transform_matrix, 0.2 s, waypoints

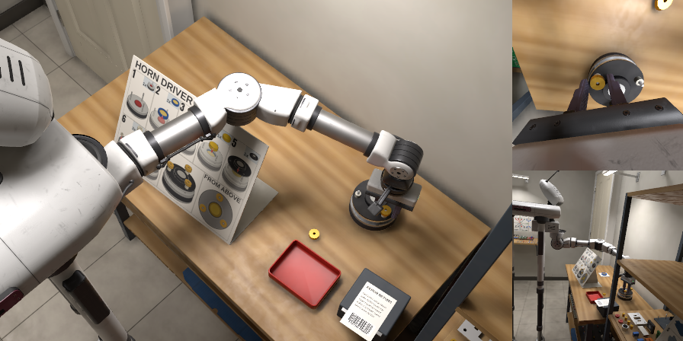R 753 -383 893, 1 1 -100, -33 94 0, 34. Base. Camera 62 -655 2195, 36 37 -85, 70 -72 -1
matrix: -0.943 -0.333 0.010 0.753 -0.333 0.943 0.007 -0.383 -0.012 0.003 -1.000 0.893; gripper: 0.034
base: 0.000 0.000 0.000

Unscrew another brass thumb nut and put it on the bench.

matrix: -0.981 0.191 0.012 0.753 0.191 0.982 0.001 -0.383 -0.012 0.003 -1.000 0.892
